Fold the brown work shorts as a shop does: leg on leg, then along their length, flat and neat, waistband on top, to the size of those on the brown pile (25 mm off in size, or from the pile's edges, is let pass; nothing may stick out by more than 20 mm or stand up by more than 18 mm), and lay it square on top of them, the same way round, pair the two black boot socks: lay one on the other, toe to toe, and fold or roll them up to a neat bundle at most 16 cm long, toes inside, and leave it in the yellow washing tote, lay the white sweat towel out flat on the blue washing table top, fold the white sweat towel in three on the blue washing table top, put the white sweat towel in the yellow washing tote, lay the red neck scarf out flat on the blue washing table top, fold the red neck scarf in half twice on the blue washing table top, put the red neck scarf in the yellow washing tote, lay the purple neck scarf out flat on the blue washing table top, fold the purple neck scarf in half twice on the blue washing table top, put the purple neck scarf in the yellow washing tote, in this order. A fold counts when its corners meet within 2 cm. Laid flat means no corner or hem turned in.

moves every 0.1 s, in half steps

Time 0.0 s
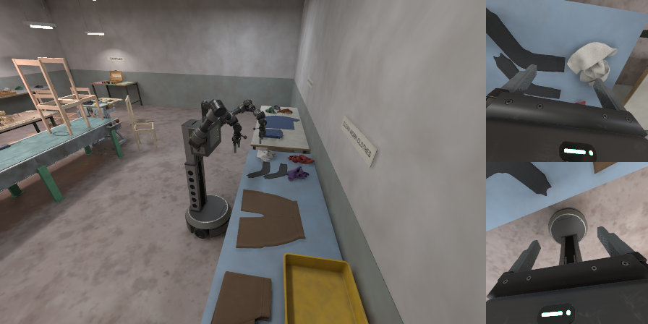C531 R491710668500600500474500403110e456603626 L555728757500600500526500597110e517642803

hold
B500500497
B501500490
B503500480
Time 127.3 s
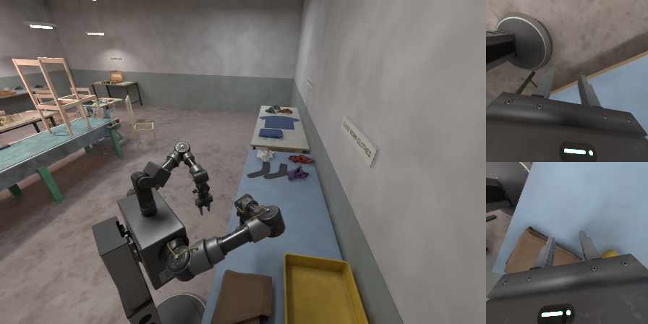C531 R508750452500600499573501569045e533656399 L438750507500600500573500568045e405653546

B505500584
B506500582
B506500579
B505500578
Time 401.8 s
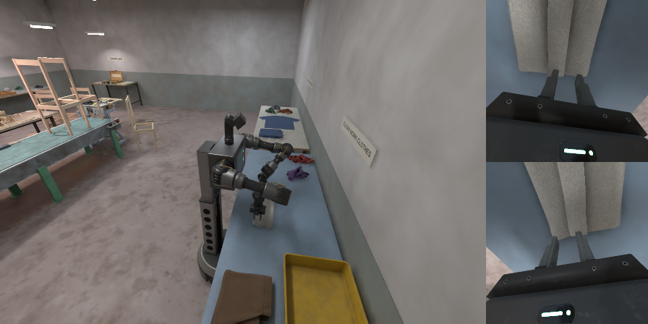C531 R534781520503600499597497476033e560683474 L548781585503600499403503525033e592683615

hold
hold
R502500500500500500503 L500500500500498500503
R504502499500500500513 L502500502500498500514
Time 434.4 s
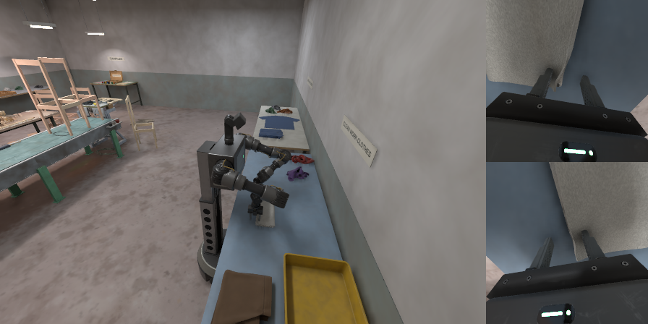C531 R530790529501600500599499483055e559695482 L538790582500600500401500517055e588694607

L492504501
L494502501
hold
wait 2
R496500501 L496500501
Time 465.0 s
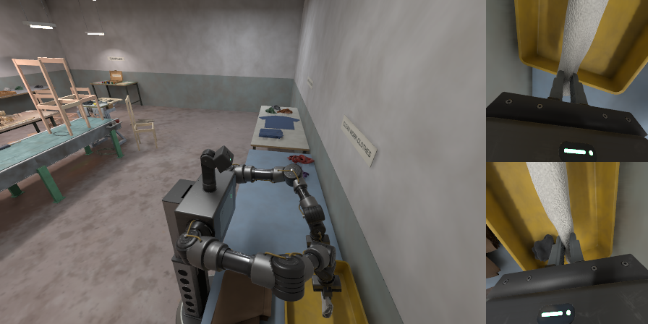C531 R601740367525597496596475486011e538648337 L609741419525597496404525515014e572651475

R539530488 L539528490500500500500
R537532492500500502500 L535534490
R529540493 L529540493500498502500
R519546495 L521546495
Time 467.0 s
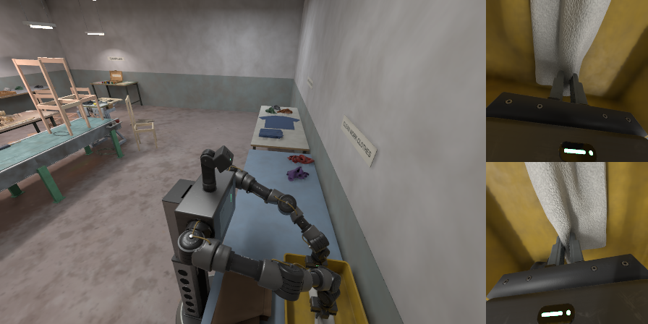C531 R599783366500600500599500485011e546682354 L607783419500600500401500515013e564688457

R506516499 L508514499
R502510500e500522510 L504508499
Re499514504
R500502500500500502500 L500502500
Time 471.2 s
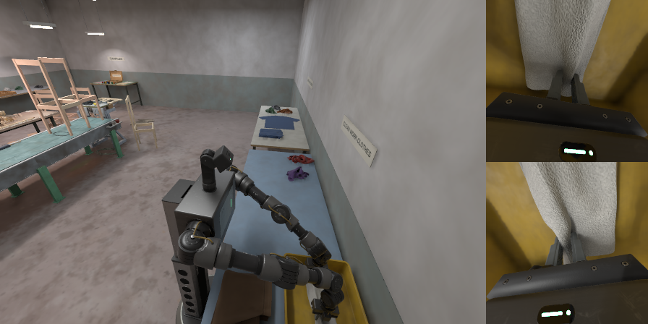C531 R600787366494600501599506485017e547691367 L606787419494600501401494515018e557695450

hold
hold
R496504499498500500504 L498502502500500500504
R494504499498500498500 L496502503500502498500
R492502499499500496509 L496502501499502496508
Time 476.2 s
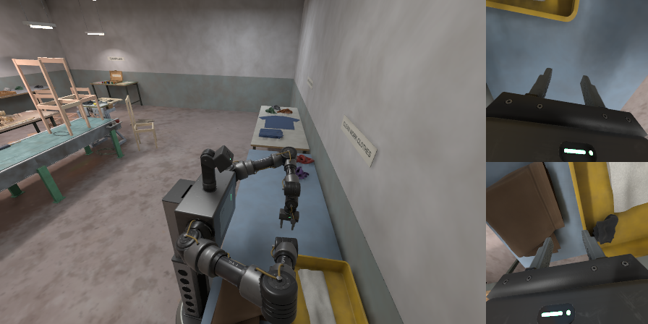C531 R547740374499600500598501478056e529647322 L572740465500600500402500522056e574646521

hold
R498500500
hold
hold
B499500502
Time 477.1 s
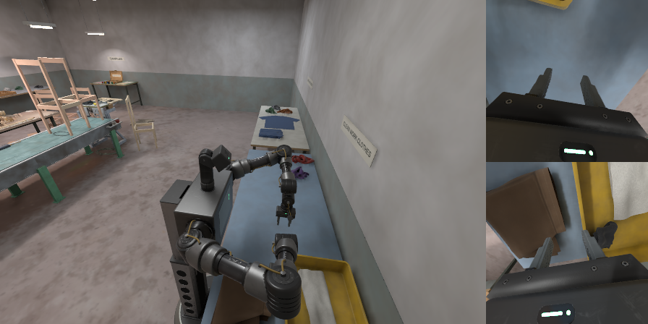C531 R548740381499600500599501484056e532647326 L567740473499600500401499515056e567646527

R499498504 L499500504 B480499548
L497498505 B477499555
R498498502 B475499561
B472498570
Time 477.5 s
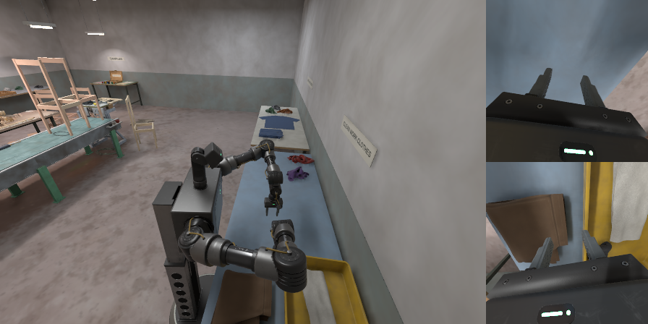C531 R547740400499600499600501501056e541647342 L550740495499600500400499498056e543646547

L498500500 B470498575
B469498577
B468498579
B467497581
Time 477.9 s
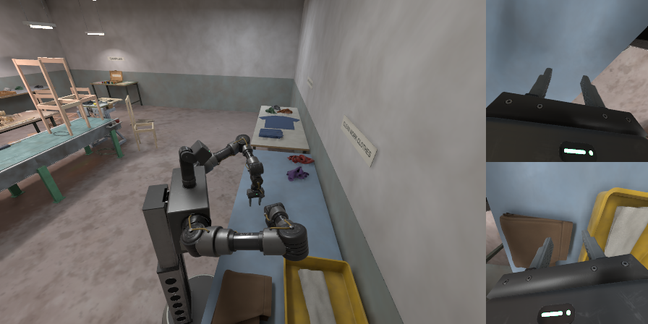C531 R541740425499600499597501525056e549647367 L522740518499600499403499475056e504646566

R500500498 L500498498 B466497582
B467497579
B469498574
B471498571
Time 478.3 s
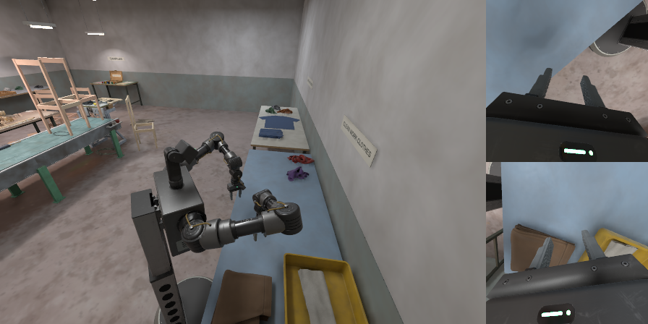C531 R529740448499600499588501547056e550647394 L488740534500600499412500453056e458646577

B473498567
B475498562
B478498554
B481499545
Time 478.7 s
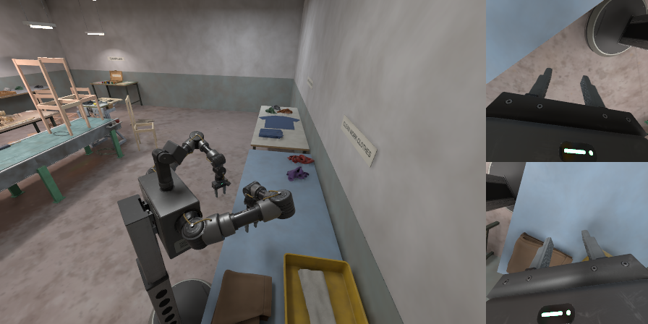C531 R517740463500600499578501562056e547647415 L462740540500600499422500438056e423646577

R502500498 B484499537
L506500497 B488499529
B493499519
B497499509
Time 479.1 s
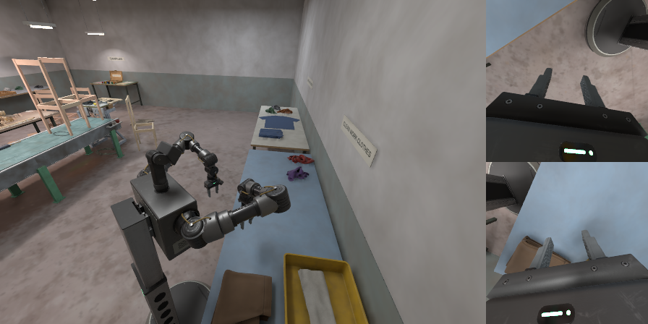C531 R511740468500600499574501568056e544647424 L450740541500600500427500432056e406646574

R502502500 B501499507
B506499515
B510500528
B514500542
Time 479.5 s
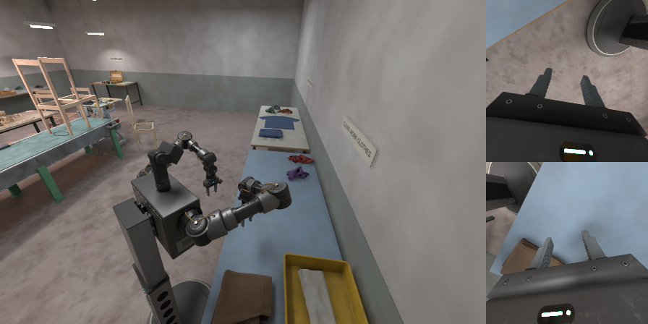C531 R511740476500600499570501571056e546647431 L447740545500600500430500428056e402646576

B518500552
L497502505 B521501560
R501500504 B524501569
R500500502 L498500500 B526501576
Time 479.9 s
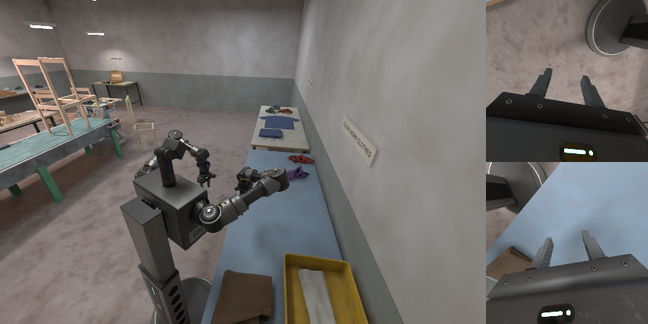C531 R508740502500600499556501583056e549647462 L432740559500600500444500417056e383646581

R498500502 B527502580
B528502583
B529502584
B528502581
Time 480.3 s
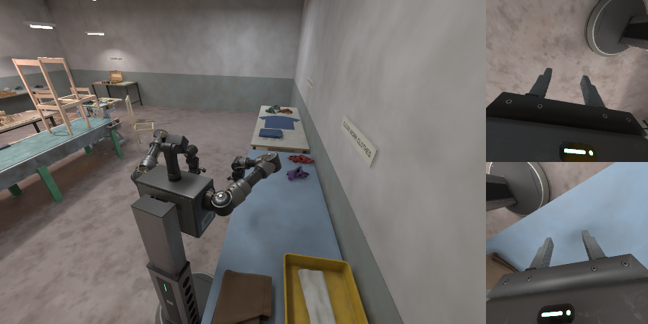C531 R496740534500600499536501593056e546647504 L409740572500600499465499406056e357646582

B527502577
B525502571
B522502563
B518501552
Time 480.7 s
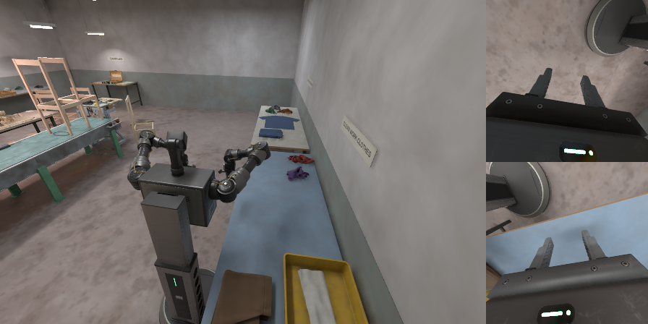C531 R480740559500600499517501599056e535647540 L387740579500600499484499401056e334646578

R501498496 B514501540
L504498497 B510501528
B506501516
R504500497 B503501504
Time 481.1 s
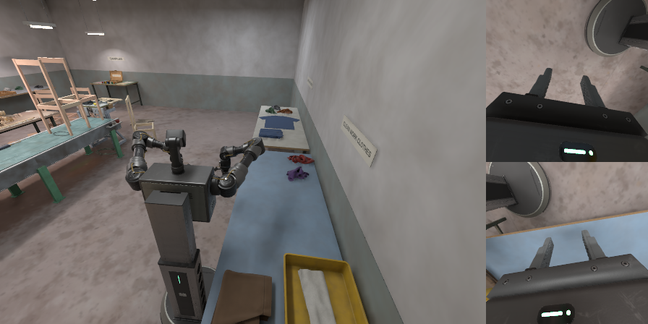C531 R473740567501600499509501600056e528647556 L379740580500600499491499400056e324646574

B504501499
B509501498
B514501499
L501502506 B519501499
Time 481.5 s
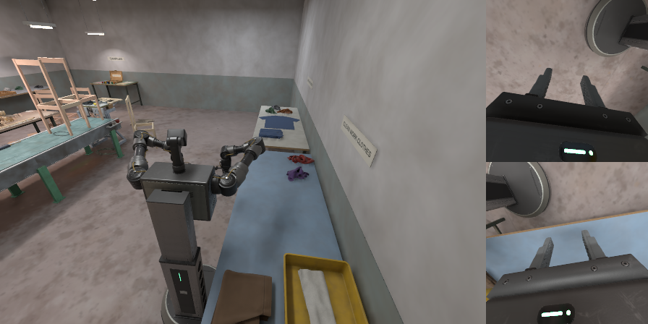C531 R474740571500600499509501600056e528647559 L380740584500600500491500400056e324646578

B524500499
B529500498
B534500499
B538500500
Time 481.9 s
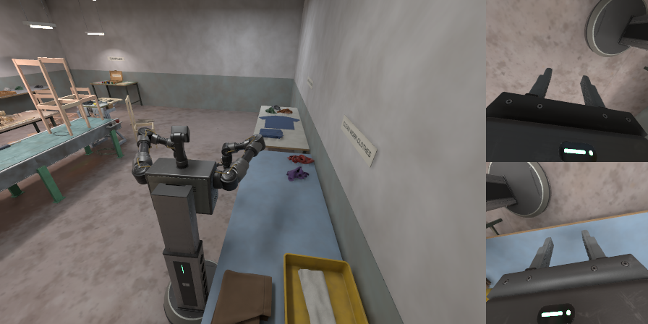C531 R475740584500600499509501600056e529647571 L382740597500600500491500400056e326646590

B543500499
B547500499
B550500500
B554500500
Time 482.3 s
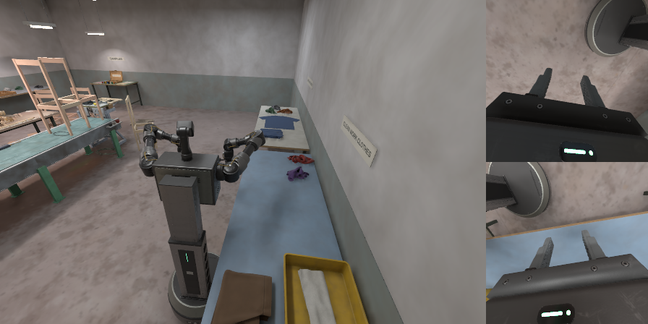C531 R477740605500600499509501600056e531647591 L384740618500600499491500400056e328646610

B558500500
B561500500
R500500500 B564500500
B565500500
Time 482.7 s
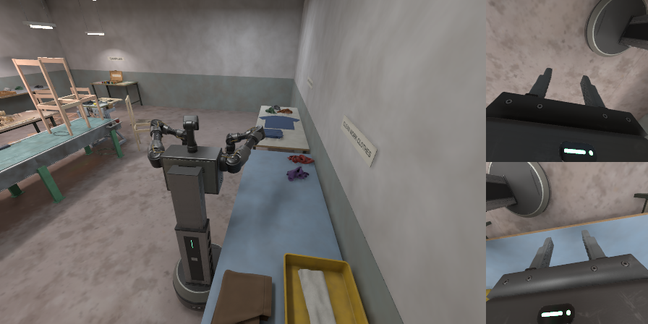C531 R480740631500600499509501600056e534647617 L386740645500600499491499400056e330646636

B568500500
B570500500
B573500500
B572501500
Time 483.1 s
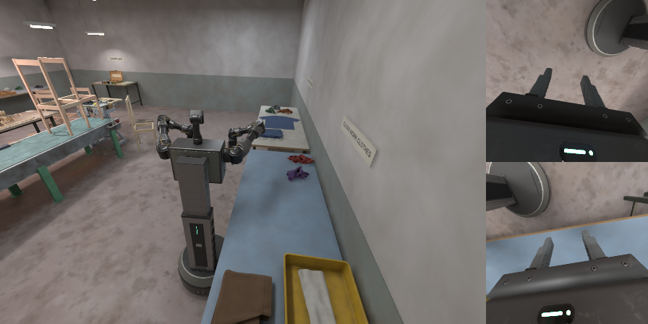C531 R483740662500600499509501600056e536647647 L389740675500600499491499400056e333646666

B575501500
B575500499
B575500498
B573500500
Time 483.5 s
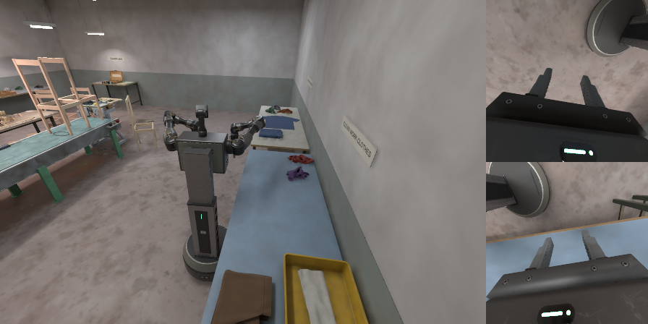C531 R486740694500600499509501600056e539647679 L392740708500600499491499400056e336646698

B574500500
B573500500
B572500500
B570500500
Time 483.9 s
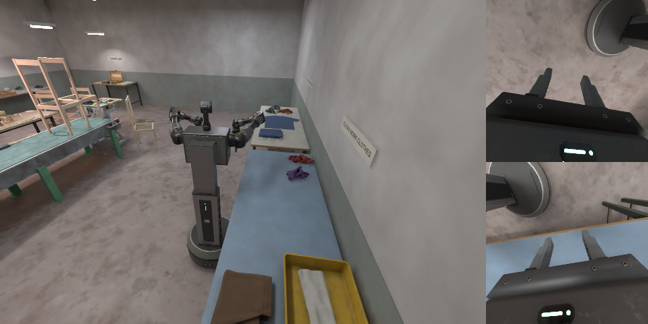C531 R488740725500600499509501600056e542647710 L395740739500600499491499400056e339646729

B567500500
B566500500
B563500500
B560500500
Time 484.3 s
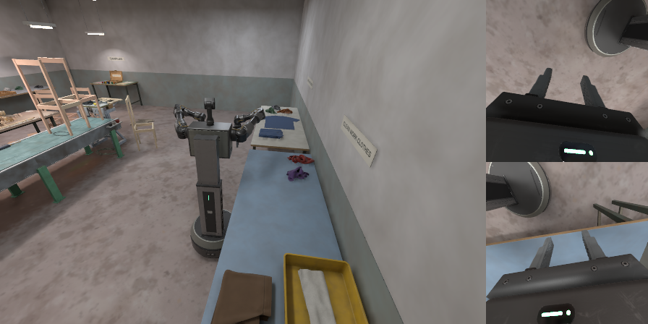C531 R491740753500600499509501600056e545647738 L397740766500600499491499400056e341646757

B556500500
B552500500
B549500500
B545500500
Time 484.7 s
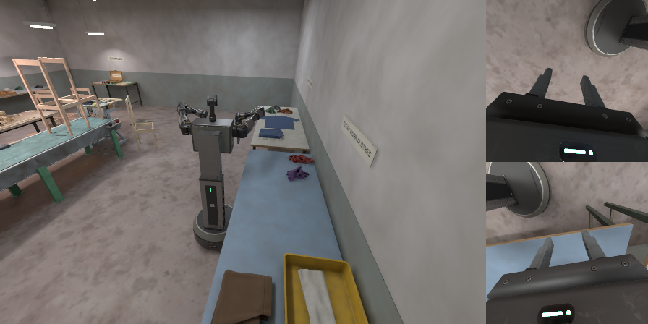C531 R493740775500600499509501600056e547647762 L399740789500600499491499400056e343646780

L500500498 B540500500
B537500500
B531500500
B527500500
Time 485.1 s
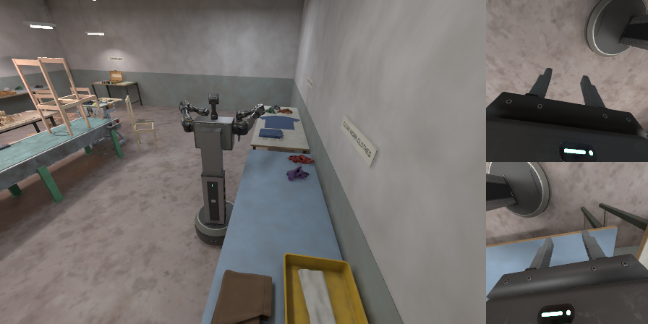C531 R494740790500600499509501600056e548647777 L401740804500600499491499400056e345646796

B522500500
B517500500
B511500501
B507500501
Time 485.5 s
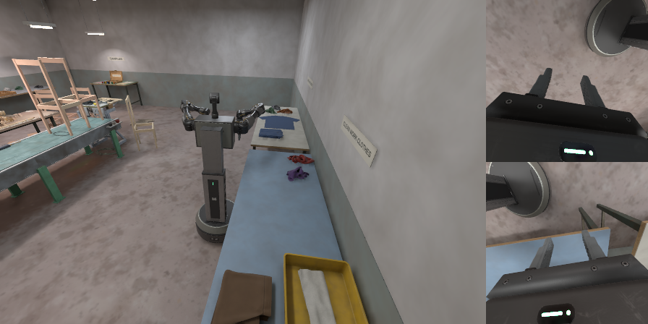C531 R495740797500600499509501600056e549647785 L401740810500600499491499400056e346646804

B503500500
B502500495
B503500488
B506500480
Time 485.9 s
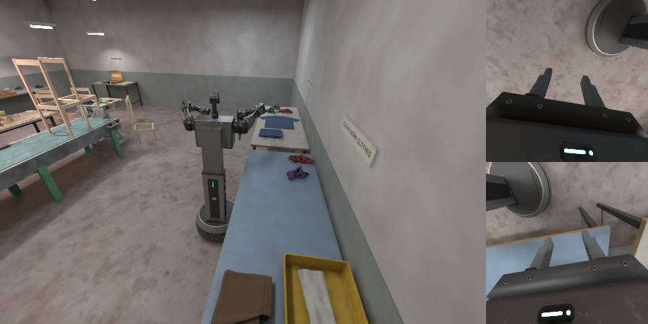C531 R497740796501600499512501599056e551647785 L404740812500600500489500401056e348646807

B508500473
B510500466
R502500500 L502500502 B513500459
B515500452
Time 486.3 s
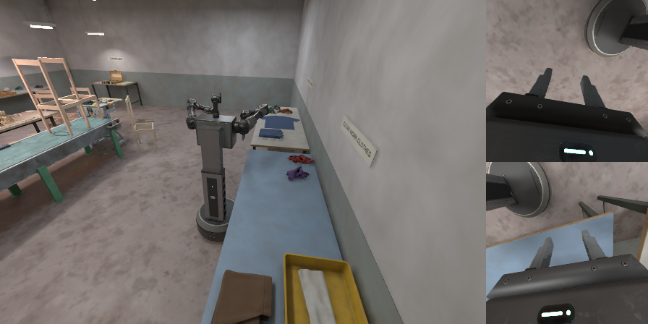C531 R509740794500600499522501598056e560647778 L417740820500600499478500402056e360646820

B516500447
L502500500 B518499440
R504500499 B520499435
B521499431
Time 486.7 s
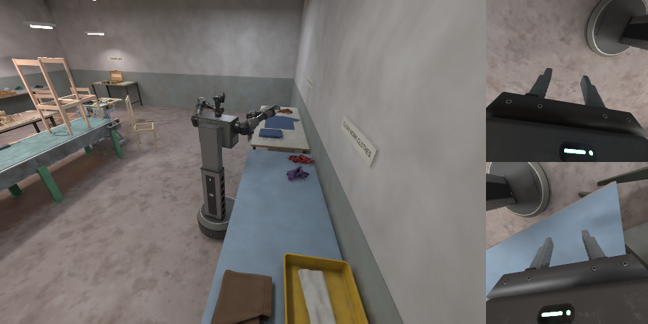C531 R527740788500600499539501592056e574647763 L442740830500600499461499408056e384646839

B522499427
R500500498 B524498421
L502498498 B525498419
B526498418
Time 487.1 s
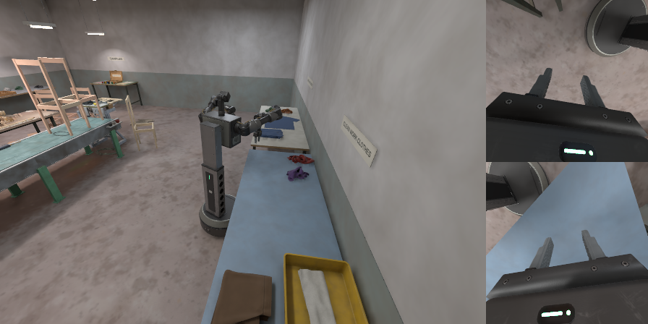C531 R549740774500600499559501580056e588647740 L475740835500600499441499419056e420646857

B526498416
B526498415
B527498413
B527498414
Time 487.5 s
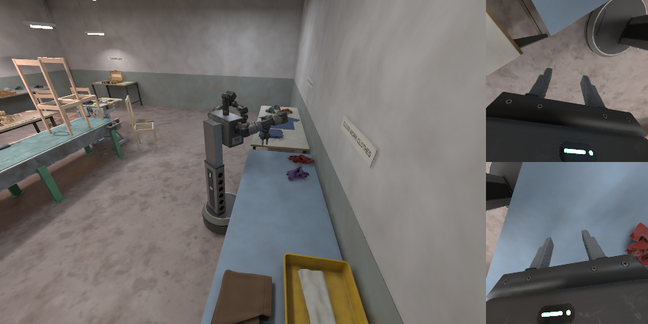C531 R568740755500600499578501563056e597647712 L512740832500600499423499437056e463646867

B526498414
B525498417
L500500498 B525498420
B524498422
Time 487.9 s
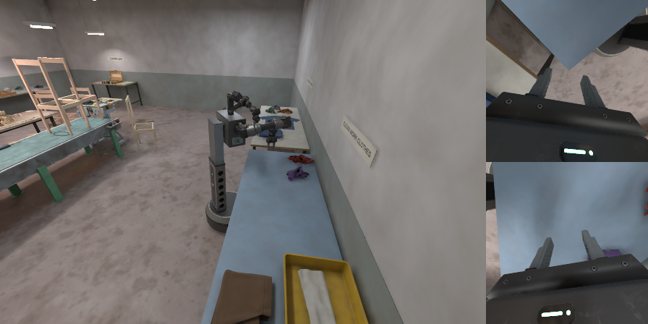C531 R581740732499600499591501542056e599647683 L546740820499600500409499458056e508646866

B523498427
B522498430
B521498434
B519498440
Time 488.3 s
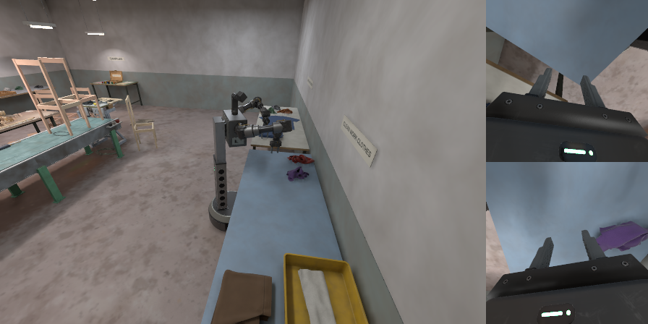C531 R588740710499600499598501522056e595647658 L572740804499600500403499478056e546646856

L498498500 B517499447
B516499451
B513499457
R498500502 L498500502 B511499463
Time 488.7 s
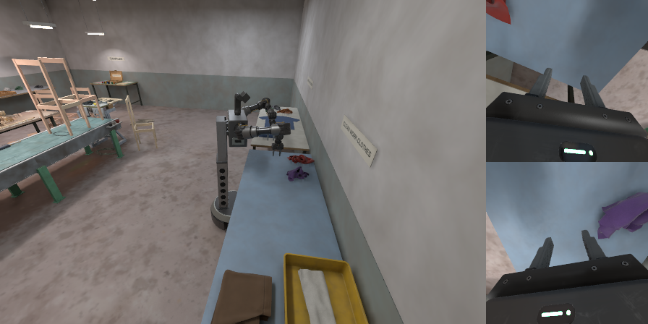C531 R590740695499600499600501508056e589647641 L587740790499600500400499492056e570646845

B509499471
B507499478
R500498502 B505499484
R501498504 L496500503 B503499491
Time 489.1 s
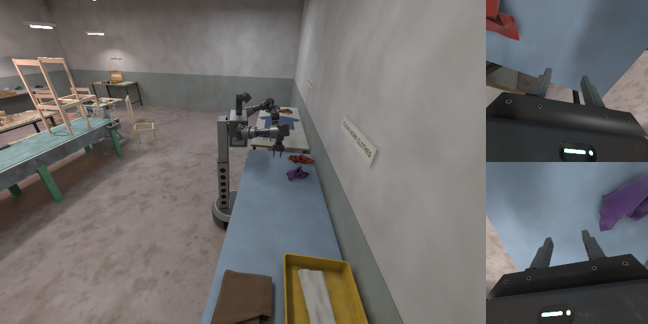C531 R590740689499600500600501502056e585647634 L593740784499600500400499498056e581646838

hold
hold
hold
hold
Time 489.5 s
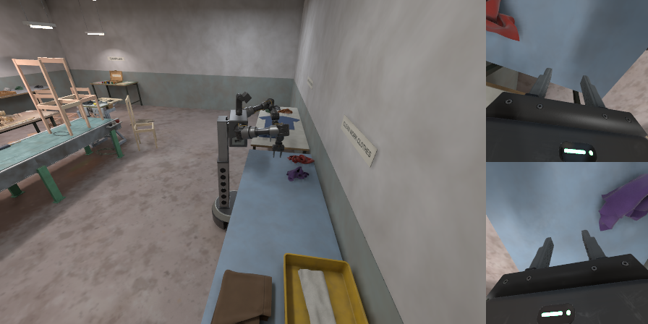C531 R590740689499600499600501502056e585647634 L593740784499600500400499498056e581646838

hold
L506500501500502500500 B500500500
L512500502500504500500
L523502504500506500500
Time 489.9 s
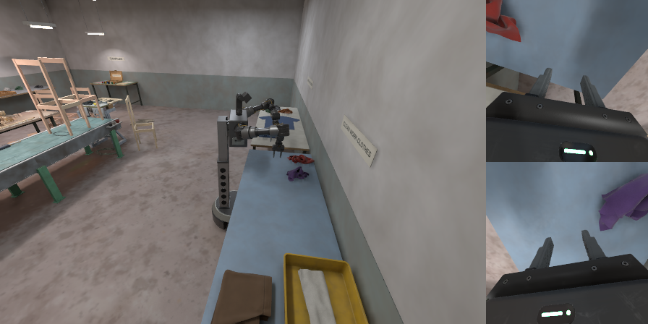C531 R590740689499600499600501502056e585647634 L595740784499600500400499500056e581646838

L533502507500510500497
L550506508500516500500
L562508508500520500500
L574516508500524500500
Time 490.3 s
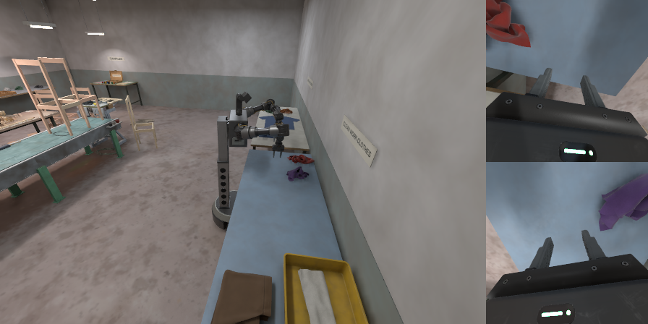C531 R590740689499600499600501502056e585647634 L606741786499600500401499512056e582648837

L582520509500528498500
L586528509500532498500
L586536507500536498495
L582544503502538498500
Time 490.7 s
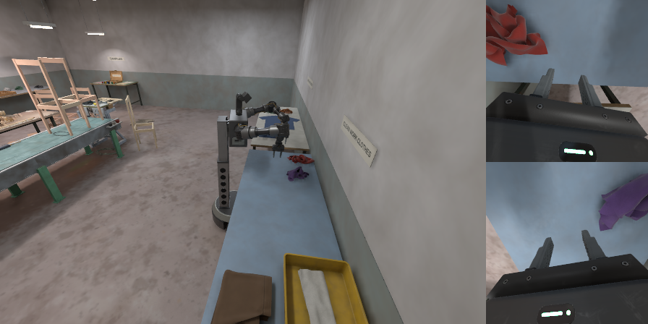C531 R590740689499600499600501502056e585647634 L623748787499600500406499535048e586652830

L575550500502538498500
L564554498500538498500
L554558493500536498496
L545566491499530496500
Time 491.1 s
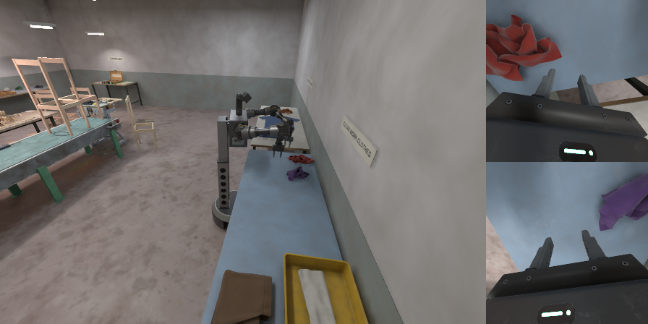C531 R590740689499600499600501502056e585647634 L636760786499600500419499558044e590660818

L534576486500520498500
L524574486500512498500
L516568483500510498500
L508556487500506498500
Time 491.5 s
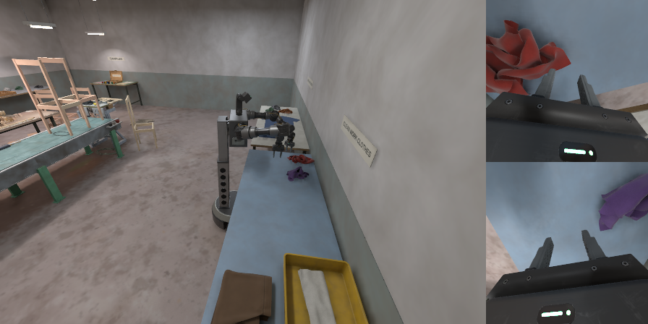C531 R590740689499600499600501502056e585647634 L641774783500600500425500566044e592672808

L502544489500504500500
L501530494
L501516496500502498500
L500508498
